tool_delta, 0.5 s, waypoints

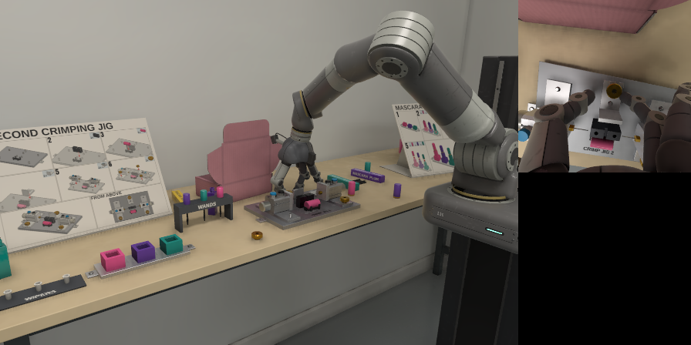R 90 388 1193, -17 97 18, 72 0 69, 43, tips 0 -29 176, 30 122 159, 0 37 180, -30 123 158. Base. Camera 1283, 0 27 96, 100 0 0

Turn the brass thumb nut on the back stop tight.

R533518509500499501490t500500500i500503497m500490498r500502498 B500500501
